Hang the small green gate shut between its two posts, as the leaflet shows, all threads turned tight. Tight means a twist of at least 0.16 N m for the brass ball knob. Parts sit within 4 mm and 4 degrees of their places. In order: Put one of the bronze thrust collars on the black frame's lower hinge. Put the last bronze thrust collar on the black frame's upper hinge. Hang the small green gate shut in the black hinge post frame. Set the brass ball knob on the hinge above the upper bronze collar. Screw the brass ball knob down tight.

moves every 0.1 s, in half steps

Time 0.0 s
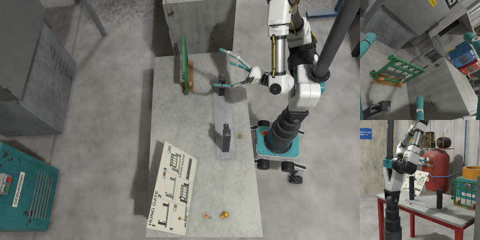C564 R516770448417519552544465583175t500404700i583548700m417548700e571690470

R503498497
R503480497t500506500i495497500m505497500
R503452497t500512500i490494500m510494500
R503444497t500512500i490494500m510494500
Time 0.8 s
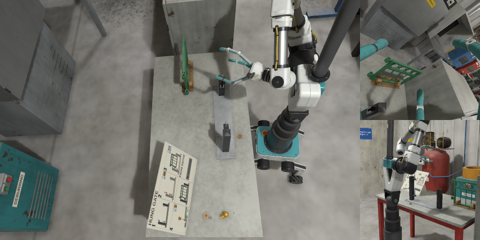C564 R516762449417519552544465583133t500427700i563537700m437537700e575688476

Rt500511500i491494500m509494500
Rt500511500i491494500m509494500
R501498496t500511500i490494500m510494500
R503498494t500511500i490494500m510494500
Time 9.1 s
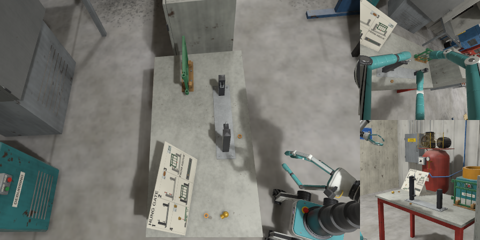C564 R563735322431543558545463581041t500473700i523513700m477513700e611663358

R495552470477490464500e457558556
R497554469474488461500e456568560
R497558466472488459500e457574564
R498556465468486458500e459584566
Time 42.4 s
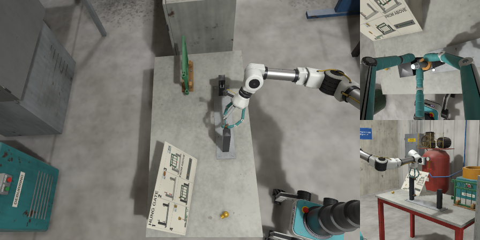C564 R516819394457582462561557555022t500482699i514507698m484508699e635773418

Rt500494500i502511500m502505498
Ri503512501m501505499
R504506499500500500500i504512502m501504500
Ri506512503m500503500
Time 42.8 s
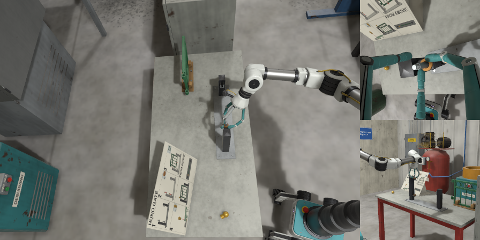C564 R516819393457582462561557555029t500476700i515509697m483513698e635774418

R504504501i507512503m499502500
R503480500i505508502m499501500
R501444499i502497500m498502501
R503416497i500493500m497500502
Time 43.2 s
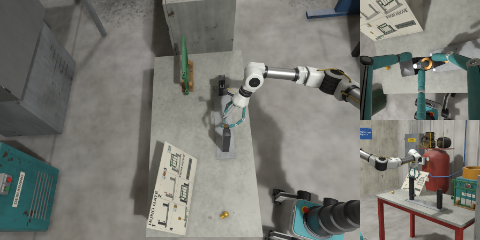C564 R516816394457582462561557555038t500476700i522519700m482514698e635773418

R504400499499500504500i499492499m497498501
R506396506493504510500
R507392515486508517500
R510396521482510522500
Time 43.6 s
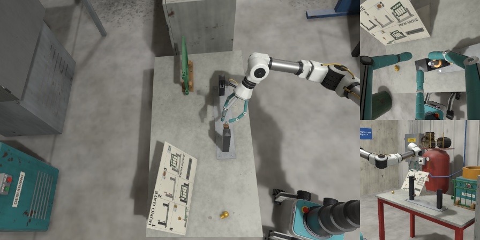C564 R516799395451577460559563550036t500476700i521512699m479512699e637768421

R512402520482508522500
R509428514486506517500
R506458506
hold
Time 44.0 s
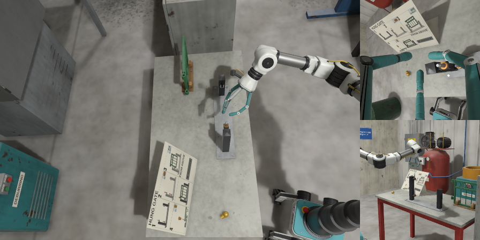C564 R517787398443570456555572543036t500476700i521512699m479512699e642767423

hold
hold
hold
B501497499
B504490499
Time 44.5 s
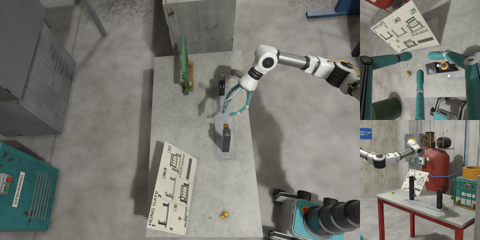C564 R517787398443569456554572543036t500476700i521512699m479512699e642767423

B508481498
B512473496
B516465494
B519458494
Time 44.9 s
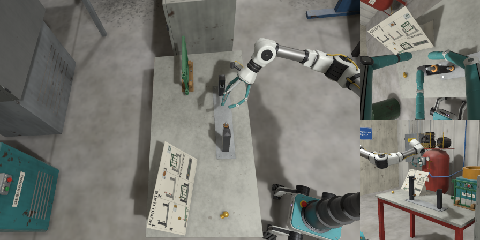C564 R517787410443570457555572543036t500476700i521512699m479512699e643767435

B521451493
B523446492
B525442491
B527440491
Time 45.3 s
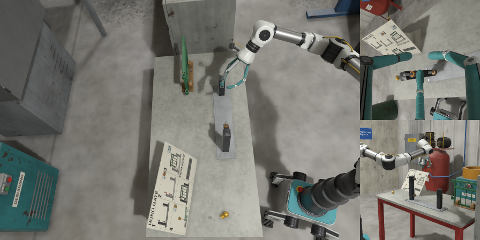C564 R518787439442569458556572541036t500476700i521512699m479512699e644767460

B528437491
B528436491
R500496494 B527435490
B527437490
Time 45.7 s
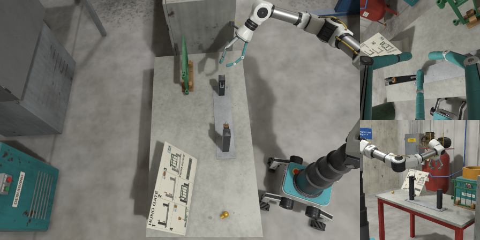C564 R519787472441569459557572540036t500476700i521512699m479512699e646767489

B526439491
B525443492
B523448492
B521454493
